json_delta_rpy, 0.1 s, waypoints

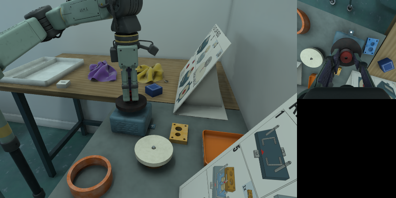R 553 233 929, 0 0 -100, -30 95 0, 40. Base. Camera 709 -243 1185, -18 85 -50, 98 20 -1

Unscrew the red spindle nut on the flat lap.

{"arm": {"position": {"x": 0.4, "y": -0.6, "z": -0.6}, "rotation": {"roll": 0.0, "pitch": 0.0, "yaw": -15.5}, "grip": 0.19}, "base": {"forward": -0.3, "left": 0.3, "turn_left": 0.0}}
